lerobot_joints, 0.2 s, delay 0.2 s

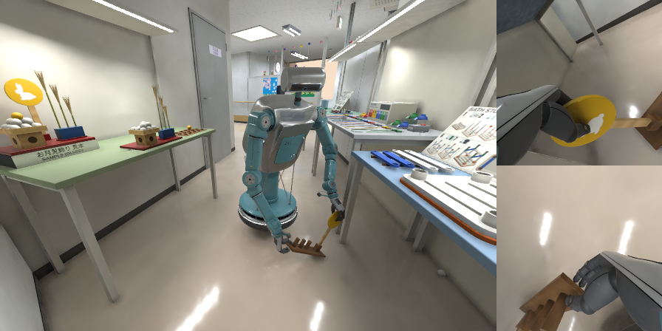R joints 27 16 -35 44 -122 31 -89, 381 -166 183, 18 83 -53, -12 -52 -85, 28, tips 15 26 124, 21 68 125, 4 68 125. L joints 37 36 -72 78 -32 -30 95, 459 195 264, 4 -6 -100, -98 18 -5, 3, tips 16 -37 124, 21 -54 125, 4 -55 126. Torso joints 18. Base. Camera 911 -845 1036, -75 55 -37, 59 81 -1
{"right_j1.pos": 26.8, "right_j2.pos": 15.7, "right_j3.pos": -35.4, "right_j4.pos": 44.3, "right_j5.pos": -122.2, "right_j6.pos": 30.9, "right_j7.pos": -89.3, "right_grip.pos": 29, "right_thumb_x.pos": 15.2, "right_thumb_y.pos": 25.6, "right_thumb_z.pos": 124.2, "right_index_x.pos": 21.3, "right_index_y.pos": 68.1, "right_index_z.pos": 125.4, "right_middle_x.pos": 4.3, "right_middle_y.pos": 68.4, "right_middle_z.pos": 125.3, "left_j1.pos": 36.6, "left_j2.pos": 35.8, "left_j3.pos": -72.0, "left_j4.pos": 77.6, "left_j5.pos": -32.4, "left_j6.pos": -30.5, "left_j7.pos": 94.8, "left_grip.pos": 3, "left_thumb_x.pos": 15.9, "left_thumb_y.pos": -36.6, "left_thumb_z.pos": 124.1, "left_index_x.pos": 20.8, "left_index_y.pos": -54.3, "left_index_z.pos": 125.4, "left_middle_x.pos": 3.5, "left_middle_y.pos": -55.3, "left_middle_z.pos": 125.8, "t1.pos": 17.6, "forward.pos": 0.0, "left.pos": 0.0, "turn_left.pos": 0.0}

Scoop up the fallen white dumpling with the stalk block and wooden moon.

{"right_j1.pos": 27.9, "right_j2.pos": 14.3, "right_j3.pos": -35.6, "right_j4.pos": 41.6, "right_j5.pos": -121.7, "right_j6.pos": 30.0, "right_j7.pos": -90.4, "right_grip.pos": 29, "right_thumb_x.pos": 15.4, "right_thumb_y.pos": 25.8, "right_thumb_z.pos": 124.5, "right_index_x.pos": 21.3, "right_index_y.pos": 68.0, "right_index_z.pos": 125.0, "right_middle_x.pos": 3.9, "right_middle_y.pos": 68.4, "right_middle_z.pos": 125.1, "left_j1.pos": 36.5, "left_j2.pos": 35.5, "left_j3.pos": -72.0, "left_j4.pos": 76.9, "left_j5.pos": -32.6, "left_j6.pos": -30.3, "left_j7.pos": 95.0, "left_grip.pos": 0, "left_thumb_x.pos": 21.3, "left_thumb_y.pos": -60.7, "left_thumb_z.pos": 114.0, "left_index_x.pos": 19.9, "left_index_y.pos": -39.0, "left_index_z.pos": 119.0, "left_middle_x.pos": 4.3, "left_middle_y.pos": -46.5, "left_middle_z.pos": 121.8, "t1.pos": 17.4, "forward.pos": 0.0, "left.pos": 0.0, "turn_left.pos": 0.0}
